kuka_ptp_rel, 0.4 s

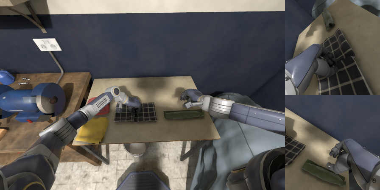R joints 76 91 -117 118 23 -34 84, 476 -258 990, 22 14 -97, 97 0 22, 24, tips 15 27 125, 21 66 126, 4 67 125, -13 66 121, -27 69 109. L joints 19 52 -74 51 86 -59 -68, 536 24 816, 0 -1 -100, -9 100 -1, 15, tips 14 -31 125, 21 -64 126, 4 -58 125, -13 -49 122, -28 -55 109. Torso joints 647. Base. Head -3 50. Camera 110 -6 1504, 64 -3 -77, -5 -100 0

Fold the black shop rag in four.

R: PTP_REL {A1 0.05, A2 0.01, A3 -0.01, A4 -0.01, A5 0.00, A6 0.07, A7 -0.01}
R: GRIP(24.3)
L: PTP_REL {A1 0.21, A2 -0.05, A3 -0.07, A4 0.30, A5 -0.13, A6 -0.06, A7 0.15}
L: GRIP(0.3)
L: SET_thumb({thumb_x 0.9, thumb_y -0.6, thumb_z -0.5})
L: SET_index({index_x 0.0, index_y -3.9, index_z 0.3})
L: SET_middle({middle_x 0.0, middle_y 5.8, middle_z 0.2})
L: SET_little({little_x -0.1, little_y 4.1, little_z 0.1})
